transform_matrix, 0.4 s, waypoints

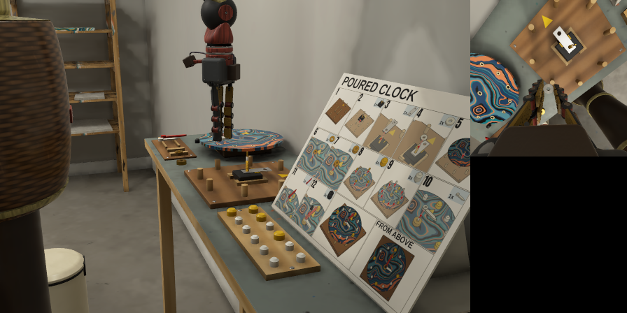R 543 86 105, 0 1 -100, -66 -75 -1, 22. Base. Camera 200 -1029 369, 31 91 -27, 95 -32 -1
matrix: 0.752 -0.660 -0.001 0.543 -0.660 -0.751 0.013 0.086 -0.009 -0.009 -1.000 0.105; gripper: 0.022
base: 0.000 0.000 0.000

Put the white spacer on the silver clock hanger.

matrix: 0.489 -0.872 0.000 0.574 -0.872 -0.489 0.006 -0.022 -0.005 -0.003 -1.000 0.107; gripper: 0.014
